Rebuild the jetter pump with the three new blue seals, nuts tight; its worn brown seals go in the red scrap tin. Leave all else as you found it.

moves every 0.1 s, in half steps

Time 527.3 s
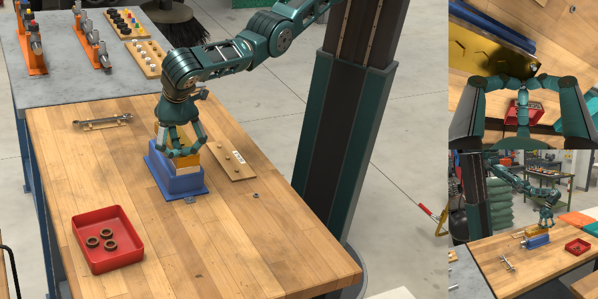C534 R489674501511599491533488406009t500487636i511507637m490506636e535611536

Rt500506496i492495495
R502502501500500500500t500507496m508495494
Ri491494494
Rt500508495i491494493m510494493
Rt500506496i493495495m508495494
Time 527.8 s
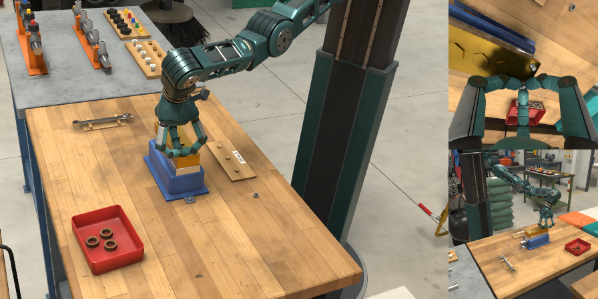C534 R489674501511599491532488406009t500487636i511506637m490506637e534611536

R503504500500496500500t500502498i497498498m503498498
R501504498500490500500t500499500i501500500m499500500
R501504498501458498500t500498500i501501500m499501500
R501504498504422498500t500498500i502501500m498501500
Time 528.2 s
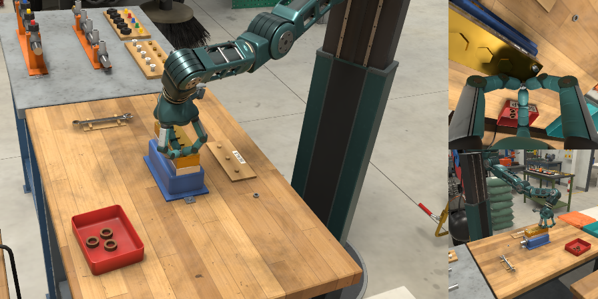C534 R489675501513599494551488415011t500485636i512507637m489507636e535613536

R500502497506396499500t500497500i503501500m498501500
R500502497506384502500m498501500
R501500498506380505500
R502500501506388505500t500500501
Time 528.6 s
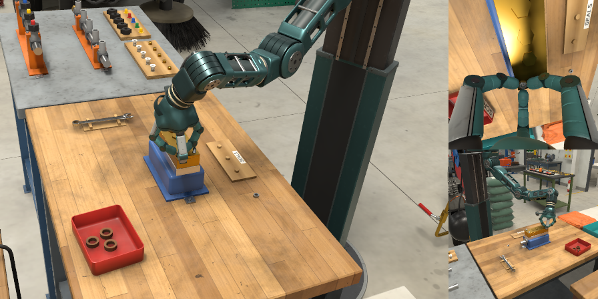C534 R489675501510599510598492482016t500483636i514508636m487508636e543625540

R499500502503430503500t500501500
R497500500500474503500t500501500m499501500
hold
hold
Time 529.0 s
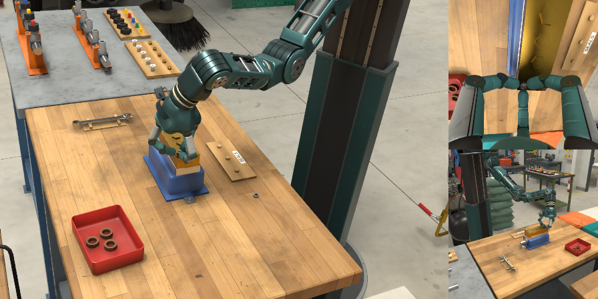C534 R489675501506599513600493503016t500484636i514508636m486508636e545630542

hold
hold
R502482501t500496500i504502500m496502500
R500464503
R499460517
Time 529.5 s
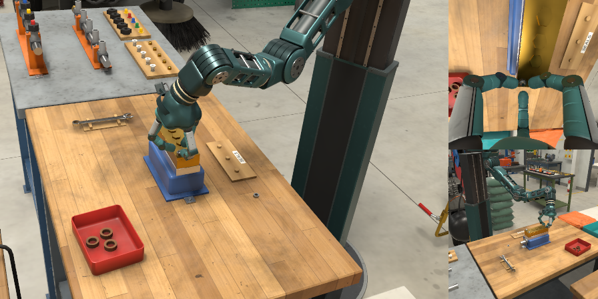C534 R489671501506599512600493503022t500481636i517510636m483510636e545630542

R497466539497502500500
R493476565
R490486588496502502500
R491498599496504502500
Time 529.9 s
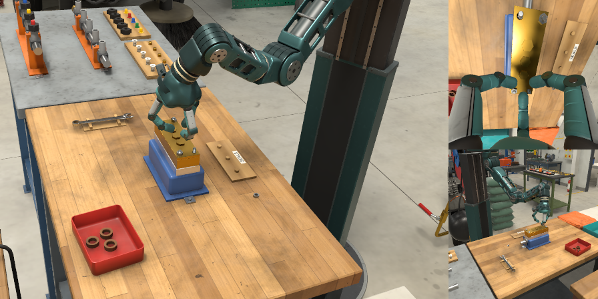C534 R487666514505599510600495502024t500480636i518510637m482510636e545636550

R491504602496504502500
R490512600496502502500
R490518600496502502500
R491524599496504502500
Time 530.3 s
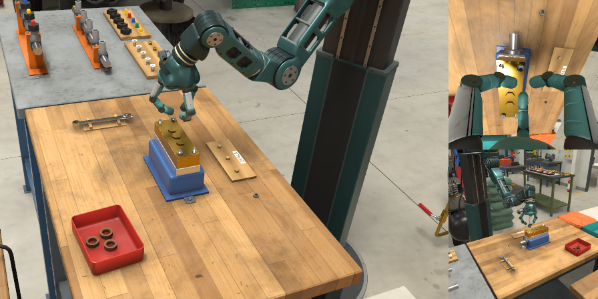C534 R485668536504600506600496499024t500480636i518510637m482510636e547645564

R491530596496504502500
R492540592497502503500
R493550587497502503500
R494562580496502502500
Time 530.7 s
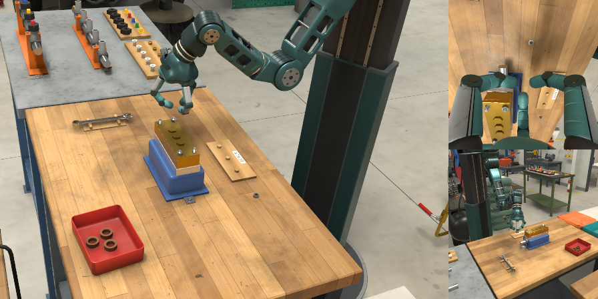C534 R483676557502600503600498497024t500480636i518510637m482510636e552652577

R494570570496502502500
R495578553497502503500
R496578536
R498566519
